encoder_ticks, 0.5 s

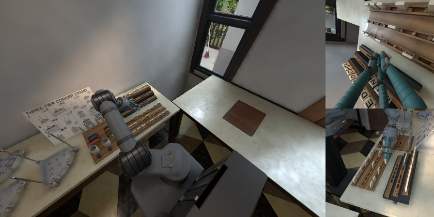R joints -48 53 65 73 -75 65 -41, 617 -130 102, -1 -70 -72, -85 38 -36, 10. Torso joints 774. Base. Camera -2 119 824, 49 -42 -76, -65 -76 0
1502,2651,2783,2881,1191,2790,1585,10,774,0,0,2048

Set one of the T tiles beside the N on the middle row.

1754,2407,2833,2586,1299,2902,1330,8,774,0,0,2048
